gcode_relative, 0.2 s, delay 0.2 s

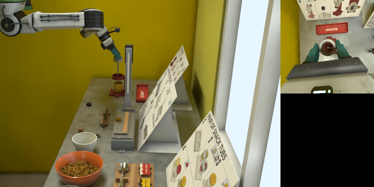R 906 59 236, 51 -24 -83, -42 -91 0, 55. Base. Camera 25 -1682 790, 48 80 -38, 86 -50 2

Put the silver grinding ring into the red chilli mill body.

G91 G1 X0.1 Y-0.2 Z-27.0 A0.0 B0.0 C0.0 S40.0
